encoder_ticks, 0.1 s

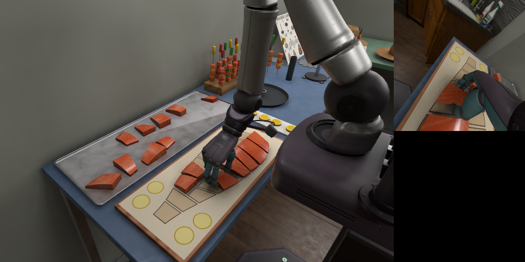R joints -4 42 -2 137 -82 -37 1, 297 115 33, 0 -3 -100, 11 99 -3, 40, tips 15 19 124, 24 74 126, 6 74 125, -10 41 63, -22 40 57. Torso joints 778. Base. Camera 21 580 571, 51 -64 -57, -77 -63 2
2004,2528,2020,3611,1112,1627,2057,40,15,19,124,24,74,126,6,74,125,-10,41,63,-22,40,57,778,0,0,2048

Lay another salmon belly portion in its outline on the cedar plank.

1908,2465,2036,3613,1080,1781,2208,52,15,13,124,24,80,126,6,80,125,-10,39,65,-21,39,60,778,0,0,2048
